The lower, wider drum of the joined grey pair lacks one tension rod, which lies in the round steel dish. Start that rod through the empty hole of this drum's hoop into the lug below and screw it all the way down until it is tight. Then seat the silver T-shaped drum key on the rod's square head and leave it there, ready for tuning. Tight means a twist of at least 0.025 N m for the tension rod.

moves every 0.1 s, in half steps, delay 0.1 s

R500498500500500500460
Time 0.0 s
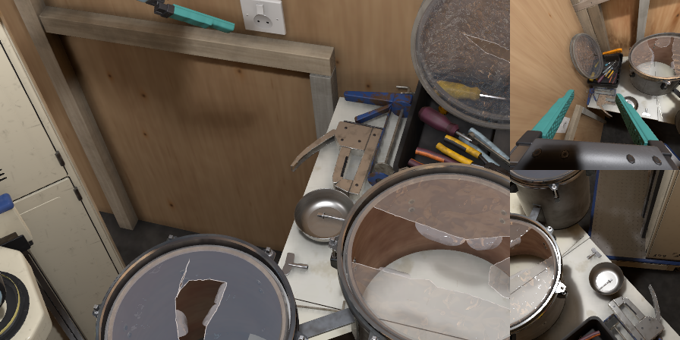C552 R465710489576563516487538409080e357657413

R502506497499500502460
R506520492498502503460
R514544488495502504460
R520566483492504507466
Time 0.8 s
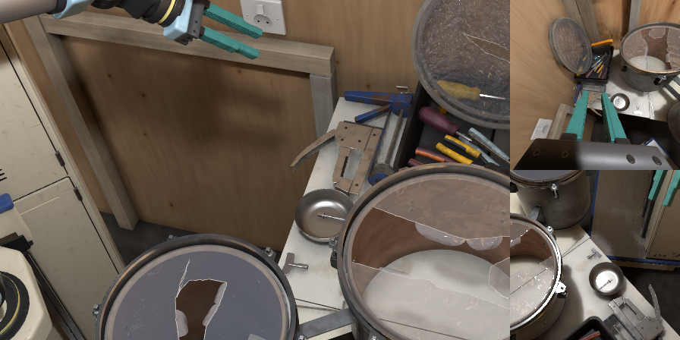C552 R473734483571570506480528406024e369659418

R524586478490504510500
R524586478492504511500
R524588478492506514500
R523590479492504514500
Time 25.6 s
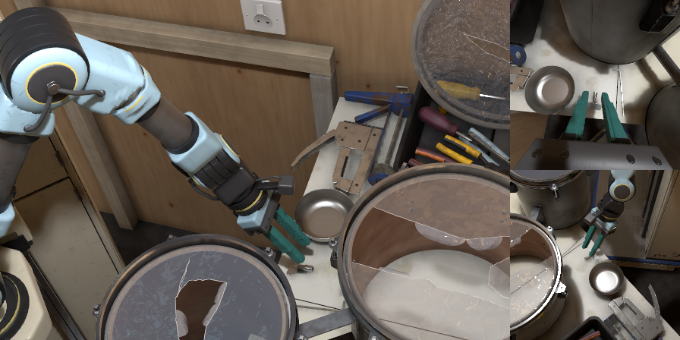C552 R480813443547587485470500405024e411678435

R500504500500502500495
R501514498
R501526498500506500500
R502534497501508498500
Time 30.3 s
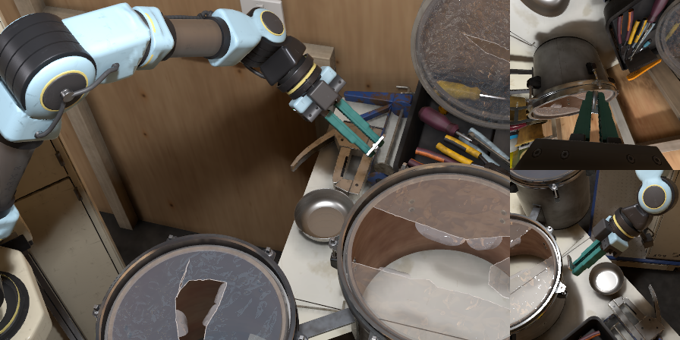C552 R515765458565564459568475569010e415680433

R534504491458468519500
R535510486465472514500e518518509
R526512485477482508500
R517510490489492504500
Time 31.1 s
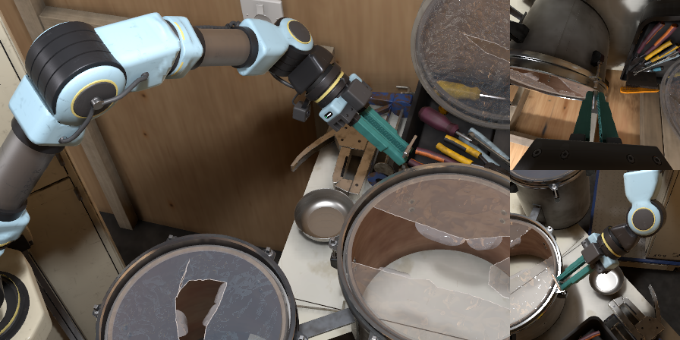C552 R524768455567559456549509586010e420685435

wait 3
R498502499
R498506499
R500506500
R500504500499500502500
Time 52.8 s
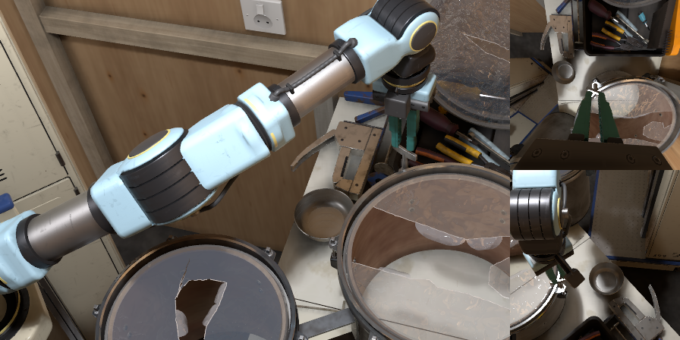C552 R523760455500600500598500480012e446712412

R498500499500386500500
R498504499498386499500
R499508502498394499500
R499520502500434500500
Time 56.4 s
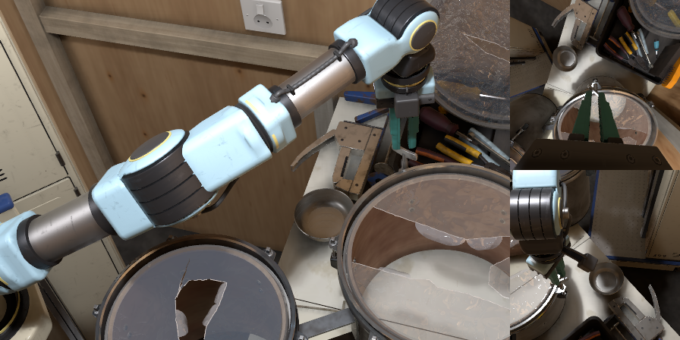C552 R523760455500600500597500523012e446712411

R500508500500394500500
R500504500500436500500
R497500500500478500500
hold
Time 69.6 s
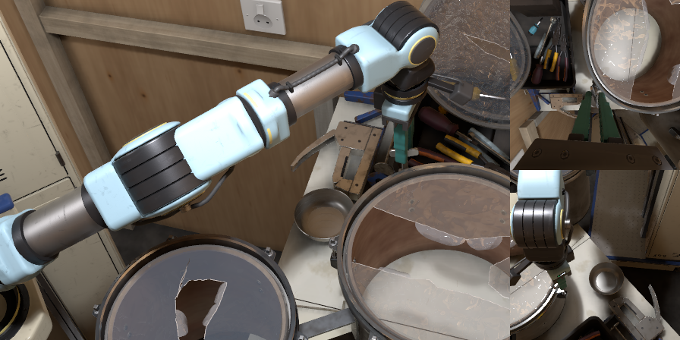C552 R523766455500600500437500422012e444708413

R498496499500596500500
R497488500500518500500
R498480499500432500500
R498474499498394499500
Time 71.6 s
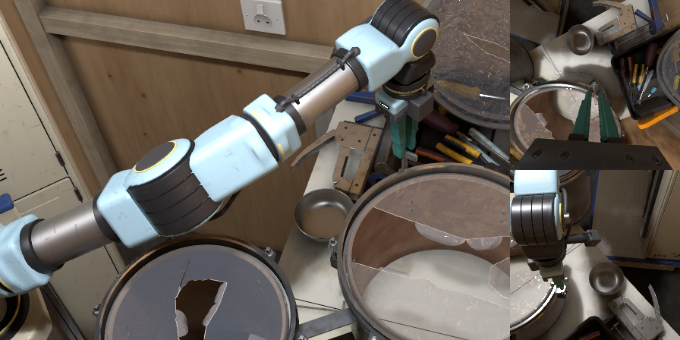C552 R523765455500600500576500565012e447714409

R500506500500592500500
R498498499500610500500
R498498499501612498500
R498498499501612498500
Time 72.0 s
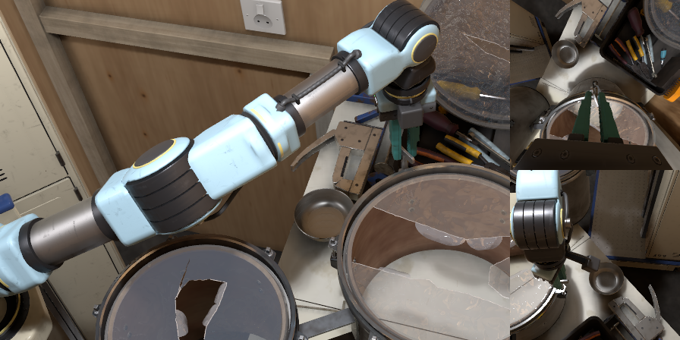C552 R523766455500600500600500494012e446713410

R498498499500614500500
R497498500500614500500
R499498502500614500500
R500498500500614500500
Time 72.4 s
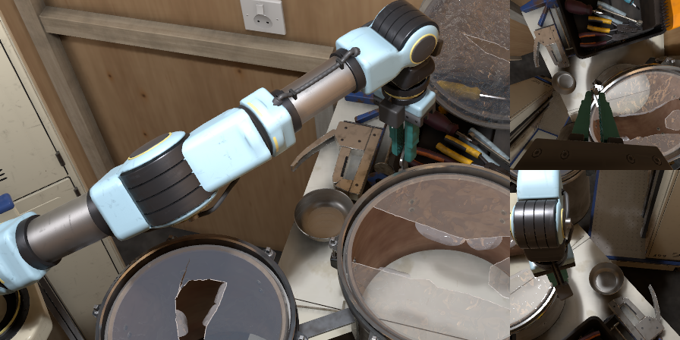C552 R523766455500600500559500420012e445711411

R498498499501614498500
R497498500501614498500
R498498499500614500500
R500498500500614500500e494488515
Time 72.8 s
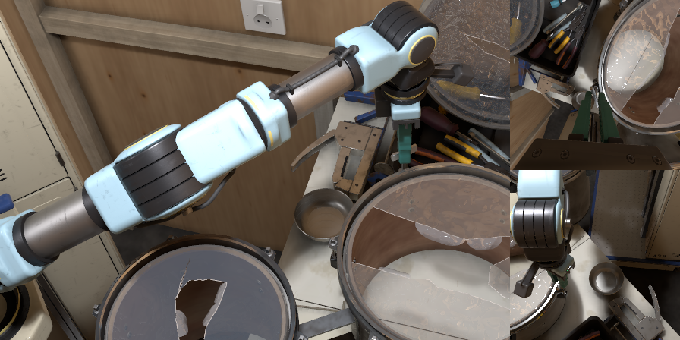C552 R523766455500600500476500403012e444709413

R498498499500614500500
R497500500500612500500
R497500500501604498500
R498498499501566498500
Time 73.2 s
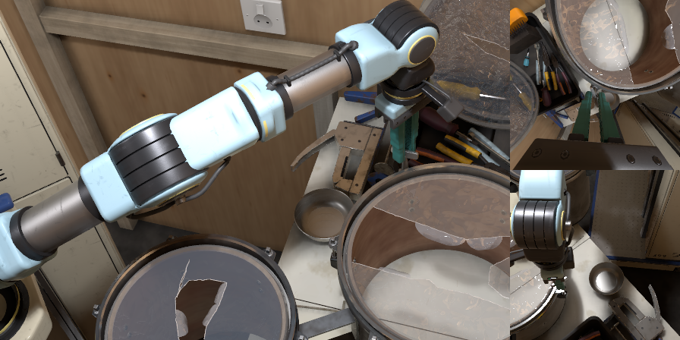C552 R523766455500600500412500453012e442706415

hold
hold
R500498500500500500500
hold
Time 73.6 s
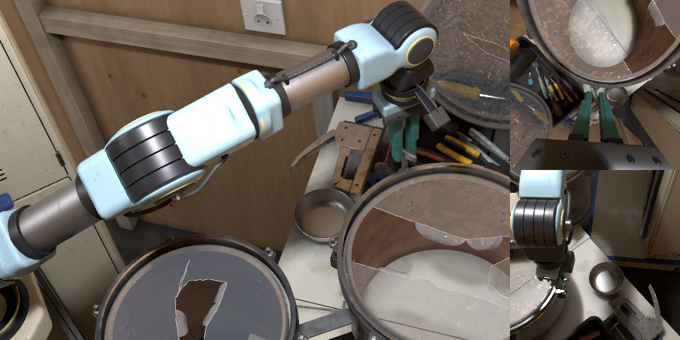C552 R523766455500600500407500462012e442706415

hold
R497490498500450500500e506508489
R497480498500400500500
R498474496500388500500
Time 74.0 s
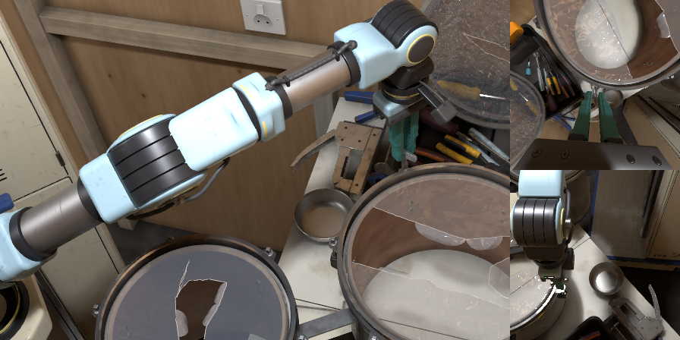C552 R523765455500600500420500440012e443707414

R497472500500386500500
R497482500500386500500
R498492499498386499500
R498496499498386499500
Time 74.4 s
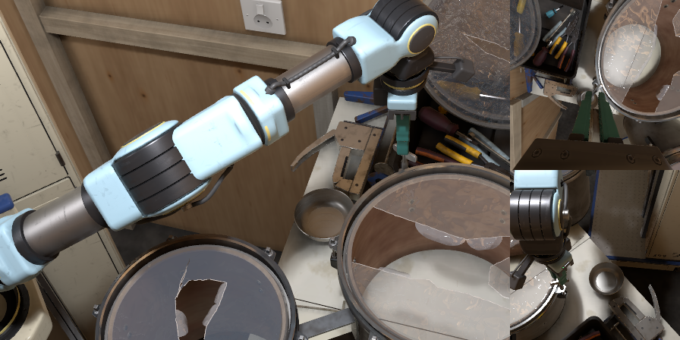C552 R523761455500600500495500400012e444708413

R500498500499386502500
R500498500499388502500
R497500500500386500500e501502496
R498498499500386500500
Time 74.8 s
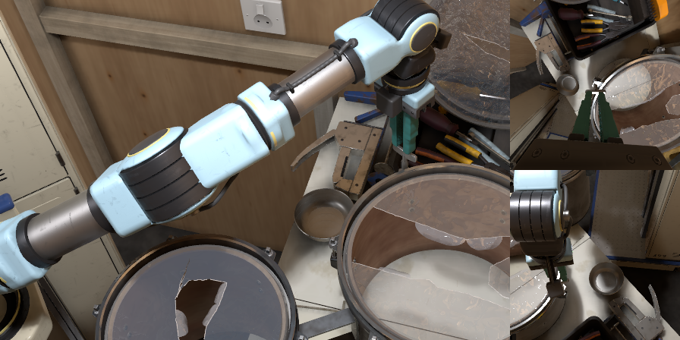C552 R523761455500600500581500441012e445711412

R498498499500386500500
R500498500500386500500
R498498499500386500500
R497504500500388500500
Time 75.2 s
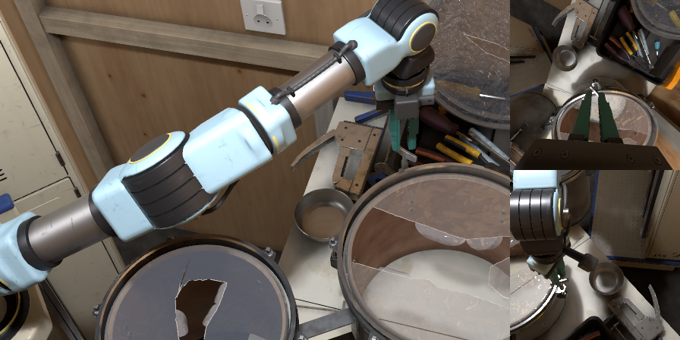C552 R523760455500600500597500523012e446713411

R498510499500394500500
R500520500500434500500
R498528499500486500500
R498520499500546500500
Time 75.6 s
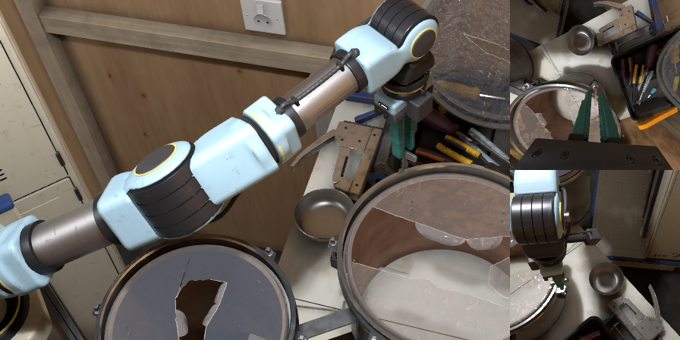C552 R523765455500600500575500566012e447715408

R500506500500592500500
R499500502500610500500
R498498499500612500500
R498498499500614500500
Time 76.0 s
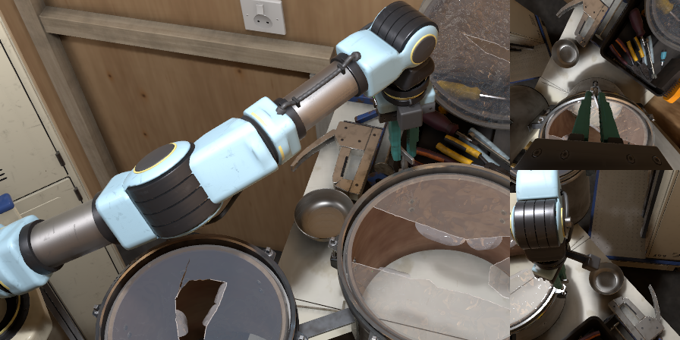C552 R523766455500600500600500495012e447713409

R498498499501614498500
R498498499501614498500
R498498499500614500500
R497498500500614500500
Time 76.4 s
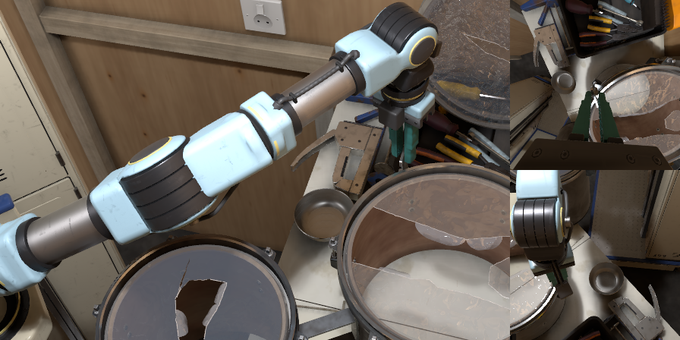C552 R523766454500600500569500428012e446712409

R497498500500614500500
R498498499500614500500
R498500499500614500500
R498500499501614498500
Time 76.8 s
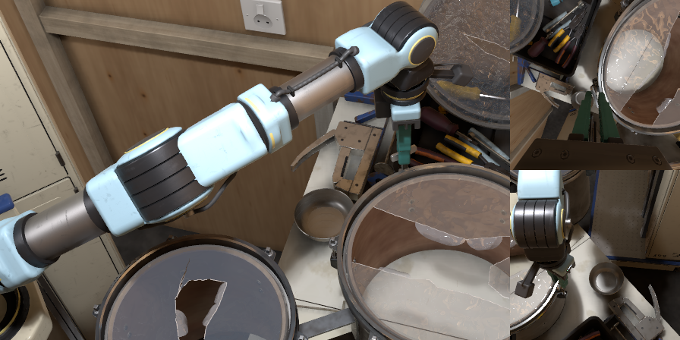C552 R523766455500600500477500403012e444709412

R500498500501614498500
R498498499500614500500
R498496499500596500500
R498488499500518500500
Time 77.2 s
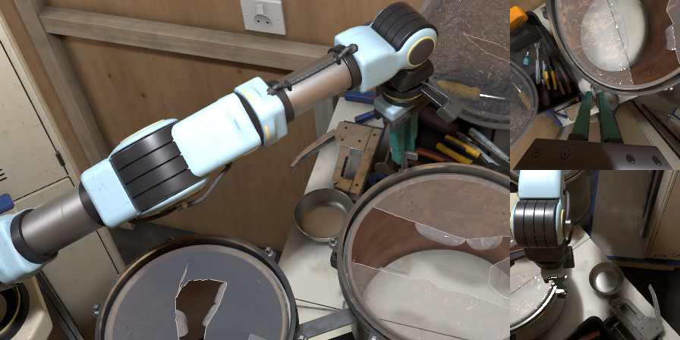C552 R523767455500600500413500450012e443707413

R498478499500432500500
R498474499500394500500
R498472499500386500500
R500480500500386500500
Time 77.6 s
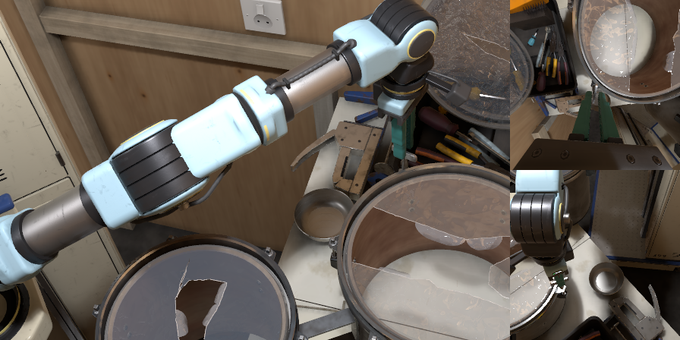C552 R523761455500600500463500407012e444708413

R500492500500386500500
R497498500498386499500e504502495
R497498500498386499500
R498498499500386500500
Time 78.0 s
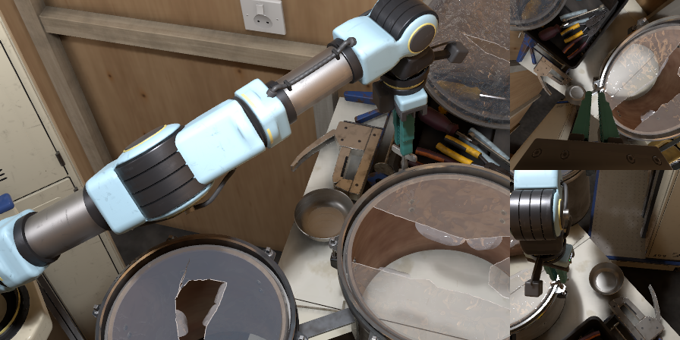C552 R523760455500600500548500412012e444709412

R500500500500386500500e504506498
R500498500500388500500
R497498500499386502500
R498500499499386502500
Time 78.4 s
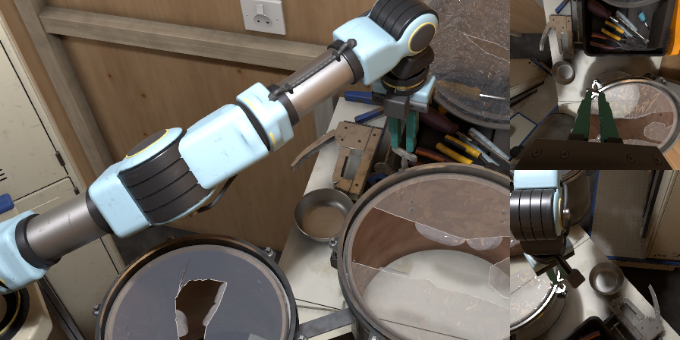C552 R523761455500600500598500480012e445712411

R498498499500388500500
R498502499500386500500
R498506499500394500500
R499506502500436500500
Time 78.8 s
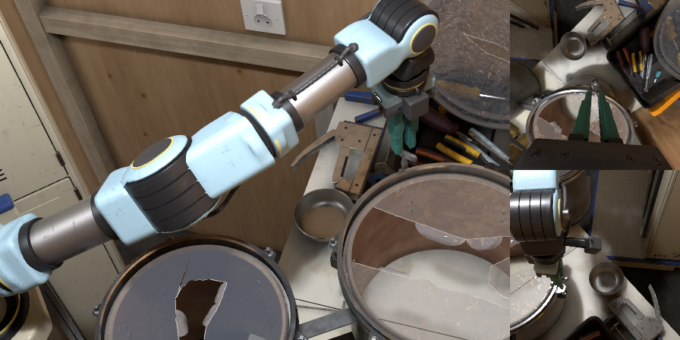C552 R523761455500600500585500553012e446713410

R499500502500478500500
hold
R498498499
R498502499
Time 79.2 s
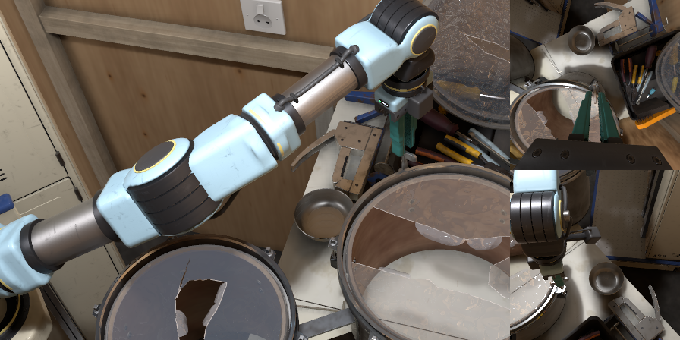C552 R523762455500600500573500568012e447714410

R500516500
R501528498500508500500
R500520497500550500500
R498504499501592498500
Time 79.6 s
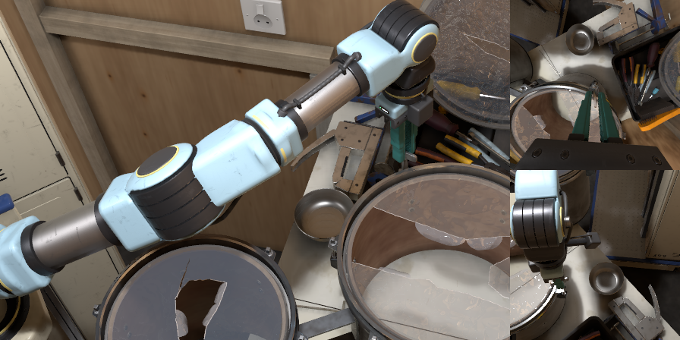C552 R523766454499600500579501562012e447715408

R499496502501610498500e491482506
R498498499500614500500
R498498499500612500500
R498498499501612498500
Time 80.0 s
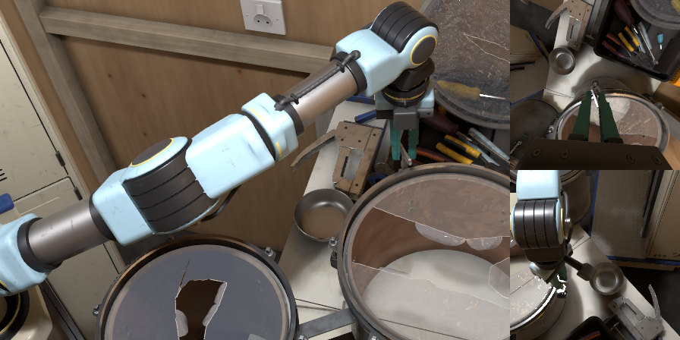C552 R523766455500600500596500473012e446712410

R497498500501614498500
R498498499500614500500
R500498500500614500500
R498498499501614498500
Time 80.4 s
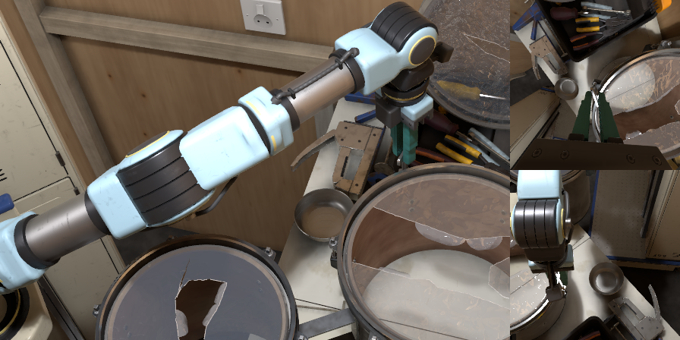C552 R523766455500600499541499409012e445710411

R497498500501614498500
R498498499502614501500
R500498500502614501500
R498500499500614500500
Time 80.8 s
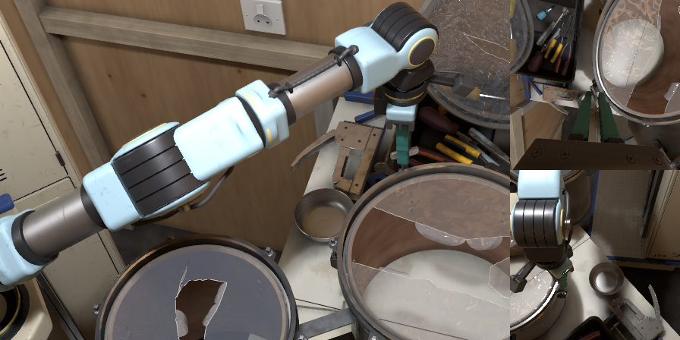C552 R523767455500600500467500406012e444708412

R498500499500614500500e489484514
R498498499501598498500
R498488499498518499500e501502496
R498478499498430499500
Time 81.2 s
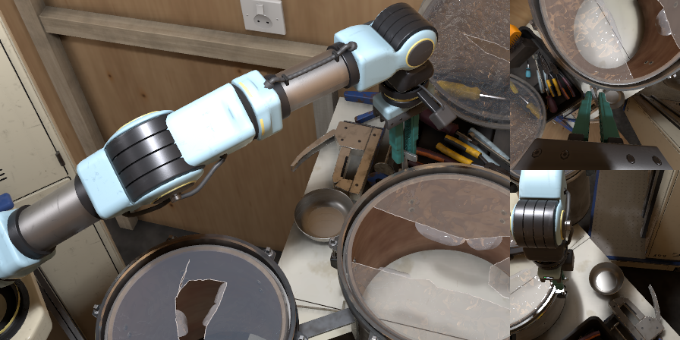C552 R523766455500600500416500446012e442706414

R498472499500394500500
R499472502499386502500
R500482500499386502500
R498492499500386500500
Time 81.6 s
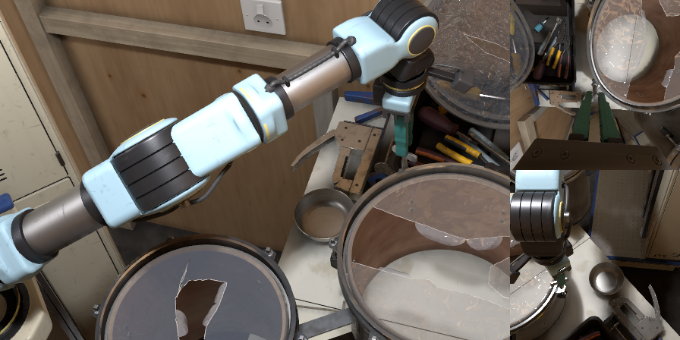C552 R523761455500600500484500401012e444709414

R498496499500386500500
R498498499498386499500
R500500500498386499500
R498498499500386500500e506504499
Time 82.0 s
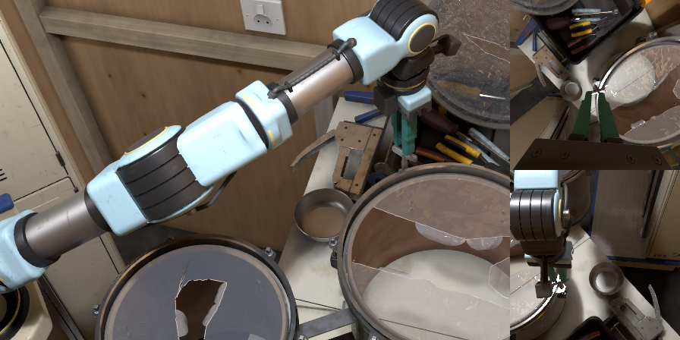C552 R523761455501600500565499424012e445710411

R497498500499386502500
R497496500498386499500
R500500500500388500500
R498498499499386502500
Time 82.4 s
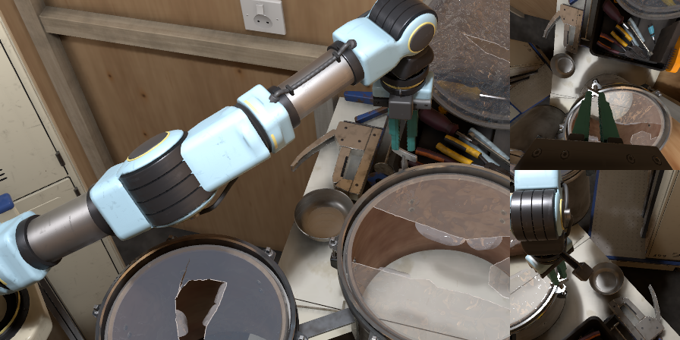C552 R523761455500600500600500502012e446712411

R498504499499386502500
R498510499500394500500
R500522500500436500500
R499528502500486500500
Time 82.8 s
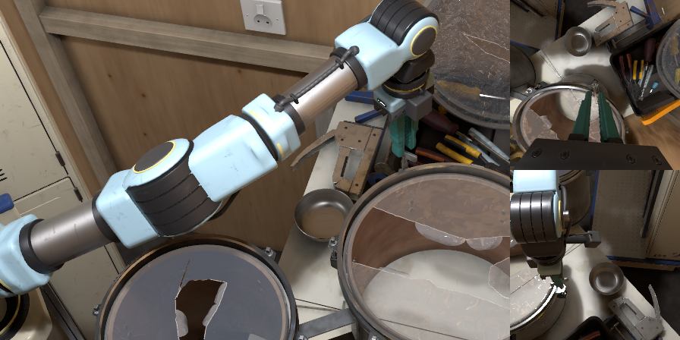C552 R523763455500600500575500566012e447714409

R498520499500544500500
R498504499500592500500
R498498499500610500500
R498498499501614498500
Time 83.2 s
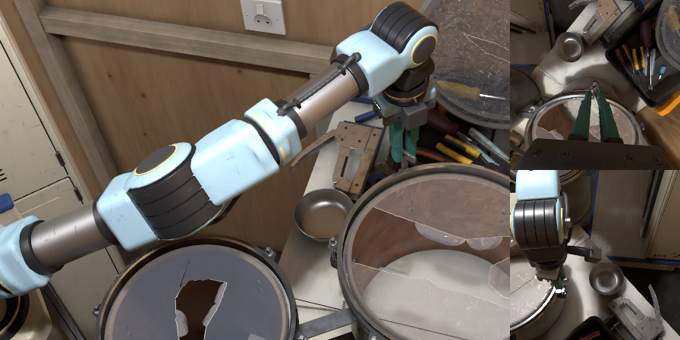C552 R523766455500600500599500516012e447714409

R498498499501614498500
R498498499500614500500
R500498500500614500500
R500500500501614498500
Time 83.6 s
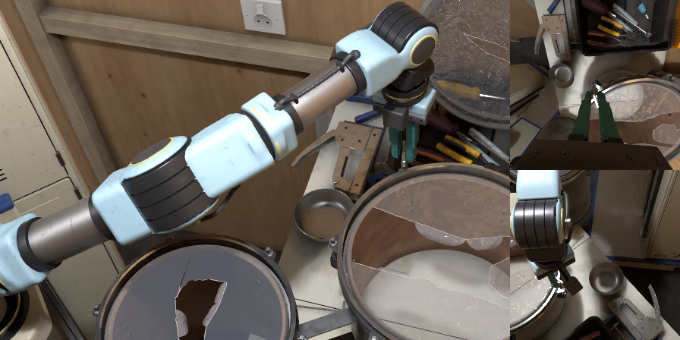C552 R523766455500600500576500435012e446712410

R497500500501614498500
R497498500500612500500
R497498500502614501500
R498498499501614498500
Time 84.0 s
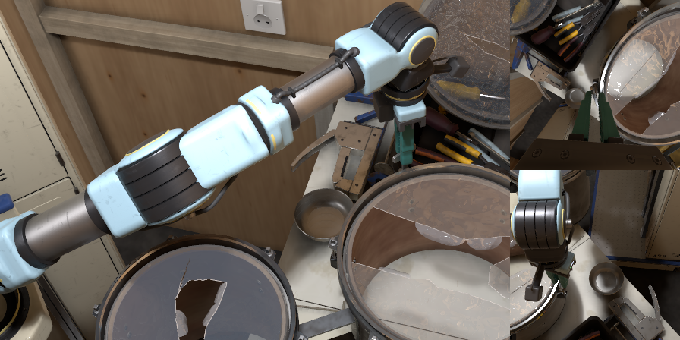C552 R523767455500600500499500400012e445710411

R498498499501614498500
R500498500500614500500
R500498500500614500500
R498498499501606498500
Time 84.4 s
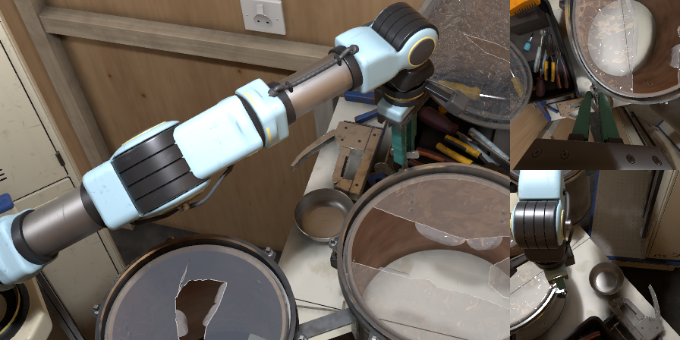C552 R523767455500600500423500437012e443708413

R498498499501566498500
hold
hold
hold
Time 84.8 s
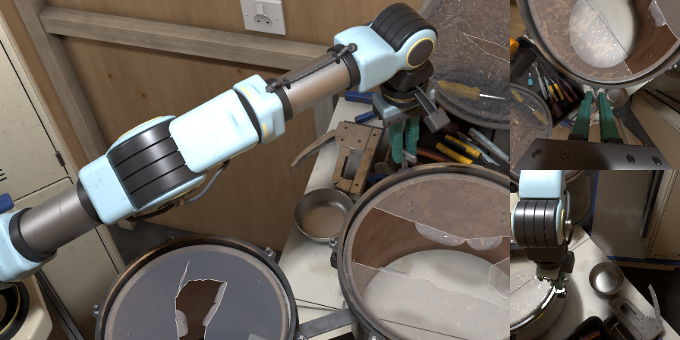C552 R523767455501600500408501462012e443706414

R498488499499452502500
R497478500499402502500
R497472500499386502500e502504504
R498472499500386500500e504502505
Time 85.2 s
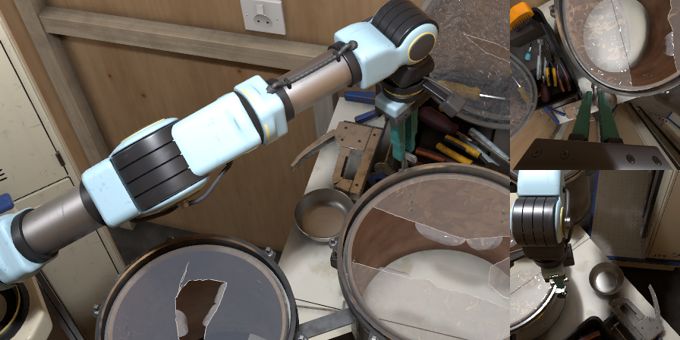C552 R523763455500600500444500417012e443708414

R500482500500386500500
R500492497500388500500
R497498500500388500500
R498498499500386500500
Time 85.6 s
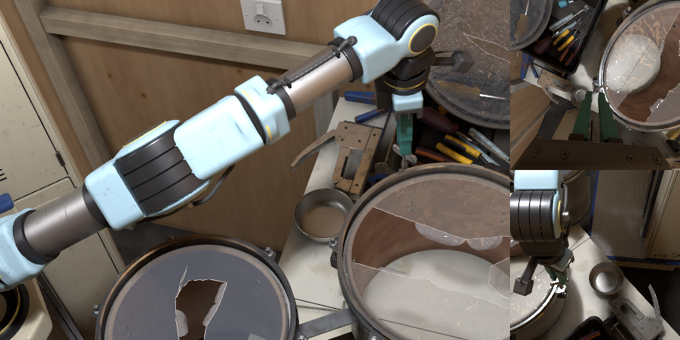C552 R523761455500600500527500404012e444709413

R498498499500386500500
R498498499500386500500
R500498500500386500500
R500498500500386500500
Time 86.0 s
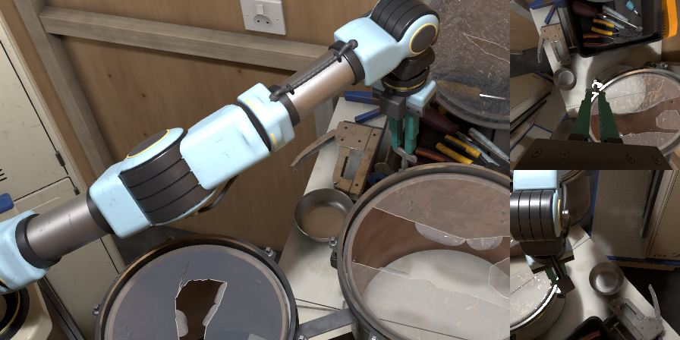C552 R523761455500600500591500459012e446712412

R498498499500386500500
R498500499500386500500
R498504499498386499500
R497510500498394499500
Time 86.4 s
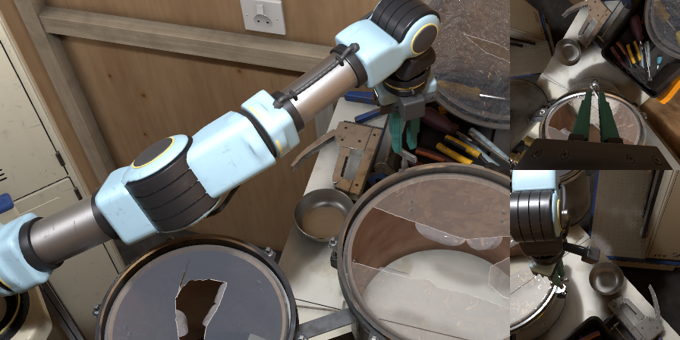C552 R523761454500600500590500544012e447714410

R497520500500436500500
R500530500500486500500
R500520500500546500500
R498504499500592500500
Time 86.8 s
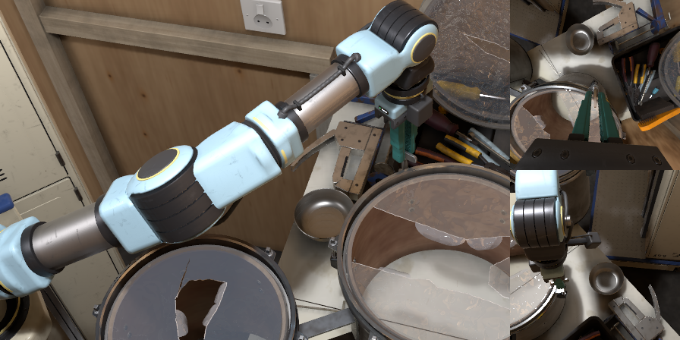C552 R523766455500600500579500562012e448715408

R497498500500610500500e493486510
R498498499500614500500
R498498499500614500500
R498498499501614498500
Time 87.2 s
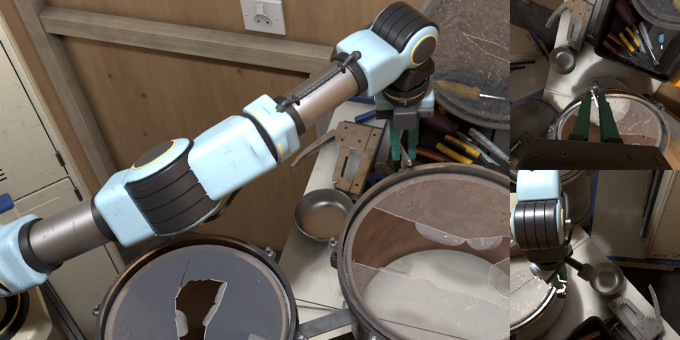C552 R523767455499600500596500473012e446713410

R498498499501612498500
R498498499500612500500
R499498502500614500500
R499498502500614500500
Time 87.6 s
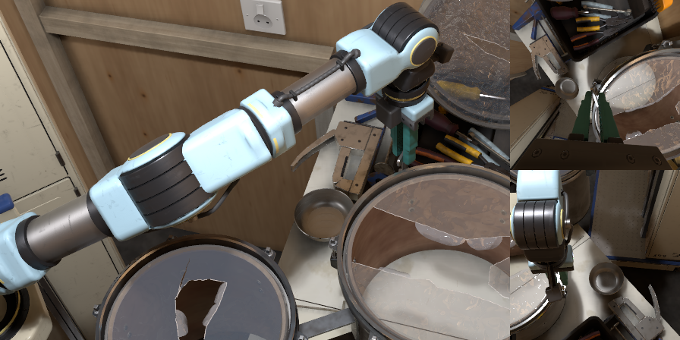C552 R523767455500600500541500409012e445711411

R498498499500612500500
R498498499500614500500
R497500500501616498500
R498498499501612498500e492482511
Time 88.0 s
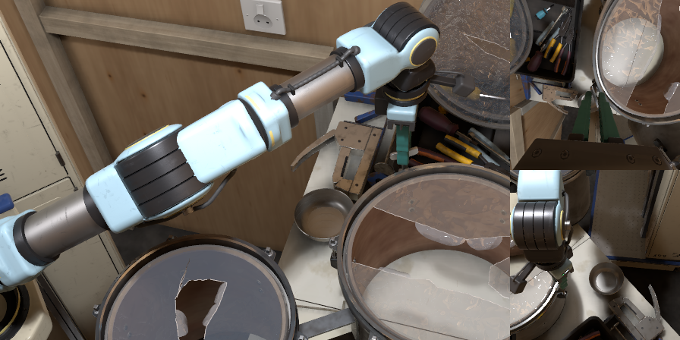C552 R523767455499600500467500406012e444709412

R498498499500614500500
R500496500500598500500
R498488499500518500500
R498480499500430500500
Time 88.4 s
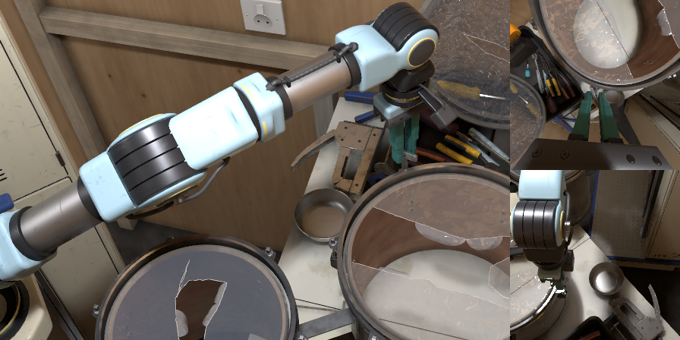C552 R523766455500600500416500446012e443706415

R498474499500392500500
R498472499500388500500
R499480502500386500500
R499492502500386500500
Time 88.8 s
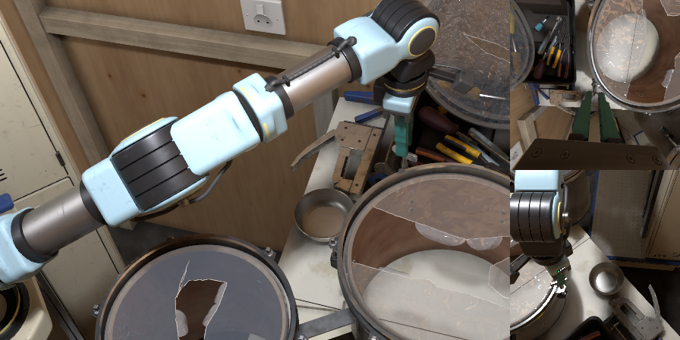C552 R523761455500600500484500401012e444708414

R498498499500386500500
R500498497498388499500
R498498499498388499500
R497498500500386500500
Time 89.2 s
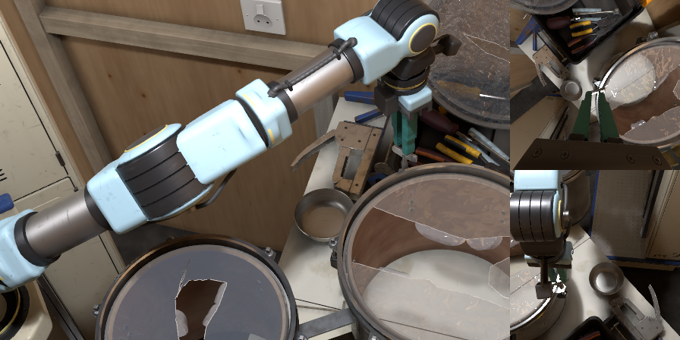C552 R523761455500600500566500424012e445710412

R498500499500386500500
R500500500499388502500
R500498500499388502500
R497500500500386500500
